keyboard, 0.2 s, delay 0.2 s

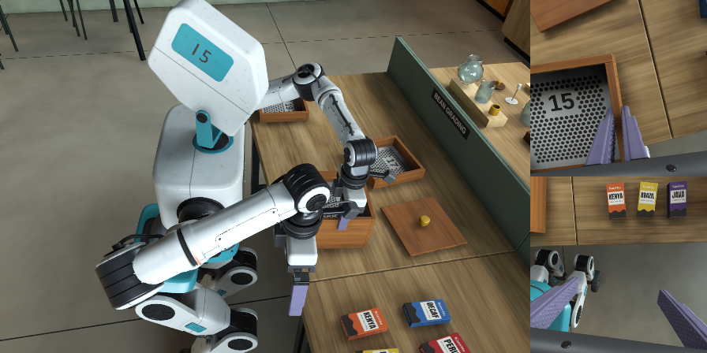R 83 747 469, 0 100 0, 2 0 -100, 128. L 243 919 752, -1 100 1, 5 1 -100, 11. Base. Camera 1029, 3 70 71, 100 -4 0

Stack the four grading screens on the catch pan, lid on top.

L> z29
